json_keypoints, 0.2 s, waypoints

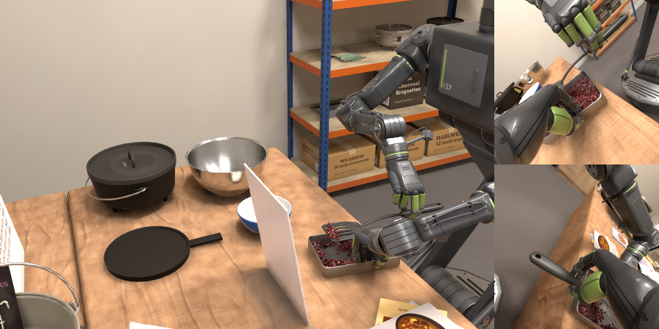R 371 164 849, 2 -1 -100, 12 99 -1, 14, tips 15 32 124, 24 60 125, 6 60 125, -10 43 56, -22 42 51. L 517 240 790, -3 -20 -98, 23 95 -20, 0, tips 15 -40 124, 20 -52 125, 5 -52 125, -13 -53 121, -28 -49 109. Camera 1132 1054 1558, -31 -84 -45, -93 37 -5
{"right": {"points": [368.7, 164.6, 968.9, 369.3, 147.0, 849.0, 373.4, 180.3, 848.8], "thumb": [14.6, 31.6, 124.1], "index": [23.6, 60.4, 124.9], "middle": [6.3, 60.0, 125.0], "ring": [-9.8, 42.9, 56.1], "little": [-21.8, 41.5, 50.7]}, "left": {"points": [520.6, 263.8, 907.4, 519.0, 249.2, 787.9, 514.4, 230.1, 792.0], "thumb": [15.2, -39.6, 123.7], "index": [20.0, -52.2, 125.1], "middle": [5.0, -52.1, 125.1], "ring": [-12.5, -52.5, 121.1], "little": [-28.1, -49.0, 109.0]}}

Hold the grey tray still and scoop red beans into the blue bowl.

{"right": {"points": [380.1, 156.0, 972.7, 381.0, 146.0, 852.7, 384.3, 165.7, 852.8], "thumb": [18.6, 55.6, 115.1], "index": [21.5, 47.9, 120.2], "middle": [5.5, 48.1, 119.2], "ring": [-9.9, 43.2, 56.1], "little": [-21.1, 40.7, 51.1]}, "left": {"points": [520.7, 263.6, 908.3, 519.0, 249.1, 788.7, 514.5, 230.0, 792.8], "thumb": [17.2, -61.5, 114.5], "index": [19.8, -38.9, 119.5], "middle": [4.5, -46.1, 122.0], "ring": [-11.8, -50.8, 120.2], "little": [-27.1, -48.7, 108.8]}}
